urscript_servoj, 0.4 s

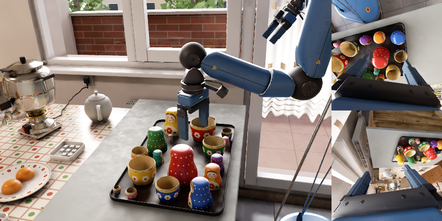R joints 23 -9 141 35 -109 -44, 406 -219 371, 47 39 -79, -64 77 -1, 94. L joints 38 1 112 0 -113 -38, 355 434 229, 0 0 -100, 0 100 0, 94. Torso joints 831. Base. Camera -123 1111 676, 59 -69 -42, -77 -64 -5
servoj([0.4048, -0.1528, 2.4590, 0.6152, -1.8990, -0.7736]) # right
rq_move(0) # right
servoj([0.6627, 0.0177, 1.9569, -0.0001, -1.9752, -0.6627]) # left
rq_move(0) # left
set_torso([0.831])
set_base([0.000, 0.000, 0.0000])

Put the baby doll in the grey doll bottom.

servoj([0.3958, -0.1555, 2.4654, 0.6101, -1.8984, -0.7677]) # right
servoj([0.6698, 0.0192, 1.9531, 0.0024, -1.9733, -0.6689]) # left
set_base([0.002, -0.003, 0.0017])
